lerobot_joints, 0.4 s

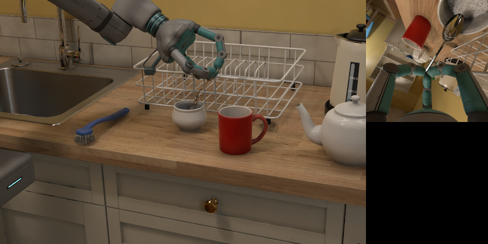R joints -63 11 25 92 -74 58 28, 538 463 1070, 85 -12 -51, 14 99 1, 8, tips 0 -14 161, 11 7 160, -11 7 160. Camera 1008 -841 1505, -37 85 -38, 92 39 -3
{"j1.pos": -62.7, "j2.pos": 10.7, "j3.pos": 24.6, "j4.pos": 92.0, "j5.pos": -73.7, "j6.pos": 57.6, "j7.pos": 27.7, "grip.pos": 4, "thumb_x.pos": 0.0, "thumb_y.pos": -14.3, "thumb_z.pos": 160.6, "index_x.pos": 11.1, "index_y.pos": 7.0, "index_z.pos": 160.3, "middle_x.pos": -11.2, "middle_y.pos": 7.4, "middle_z.pos": 160.0}

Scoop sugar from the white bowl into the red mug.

{"j1.pos": -63.9, "j2.pos": 11.6, "j3.pos": 28.9, "j4.pos": 93.5, "j5.pos": -82.6, "j6.pos": 61.0, "j7.pos": 40.1, "grip.pos": 0, "thumb_x.pos": 0.0, "thumb_y.pos": -12.6, "thumb_z.pos": 158.8, "index_x.pos": 8.6, "index_y.pos": 5.2, "index_z.pos": 158.2, "middle_x.pos": -8.3, "middle_y.pos": 5.2, "middle_z.pos": 158.1}
